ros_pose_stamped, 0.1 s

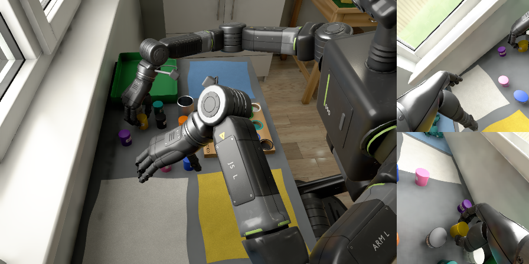R 652 -151 38, 0 0 -100, 64 77 0, 28, tips 15 25 124, 24 67 125, 6 67 125, -10 40 61, -21 40 55. L 529 144 177, 0 0 -100, -100 0 0, 96, tips 15 12 123, 21 -106 124, 4 -106 125, -13 -107 122, -28 -104 102. Base. Camera 476 502 687, -1 -67 -74, -100 1 0
right_pose: {position: {x: 0.6521, y: -0.1510, z: 0.0383}, orientation: {x: -0.343, y: -0.939, z: -0.001, w: 0.002}}
right_gripper: {position: 0.0278}
right_thumb: {thumb_x: 0.0154, thumb_y: 0.0245, thumb_z: 0.1240}
right_index: {index_x: 0.0239, index_y: 0.0673, index_z: 0.1249}
right_middle: {middle_x: 0.0063, middle_y: 0.0674, middle_z: 0.1247}
right_ring: {ring_x: -0.0101, ring_y: 0.0402, ring_z: 0.0613}
right_little: {little_x: -0.0209, little_y: 0.0401, little_z: 0.0554}
left_pose: {position: {x: 0.5294, y: 0.1436, z: 0.1765}, orientation: {x: 0.707, y: -0.707, z: -0.001, w: 0.001}}
left_gripper: {position: 0.0960}
left_thumb: {thumb_x: 0.0151, thumb_y: 0.0120, thumb_z: 0.1231}
left_index: {index_x: 0.0211, index_y: -0.1057, index_z: 0.1242}
left_middle: {middle_x: 0.0040, middle_y: -0.1062, middle_z: 0.1253}
left_ring: {ring_x: -0.0125, ring_y: -0.1069, ring_z: 0.1215}
left_little: {little_x: -0.0281, little_y: -0.1044, little_z: 0.1022}
base: {forward: 0.0000, left: 0.0000, turn_left: 0.000}

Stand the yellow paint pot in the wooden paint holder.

right_pose: {position: {x: 0.6522, y: -0.1510, z: 0.0385}, orientation: {x: -0.343, y: -0.939, z: -0.001, w: 0.002}}
right_gripper: {position: 0.0127}
right_thumb: {thumb_x: 0.0164, thumb_y: 0.0345, thumb_z: 0.1219}
right_index: {index_x: 0.0230, index_y: 0.0613, index_z: 0.1237}
right_middle: {middle_x: 0.0062, middle_y: 0.0615, middle_z: 0.1231}
right_ring: {ring_x: -0.0102, ring_y: 0.0402, ring_z: 0.0595}
right_little: {little_x: -0.0209, little_y: 0.0398, little_z: 0.0537}
left_pose: {position: {x: 0.5294, y: 0.1436, z: 0.1765}, orientation: {x: 0.707, y: -0.707, z: -0.001, w: 0.000}}
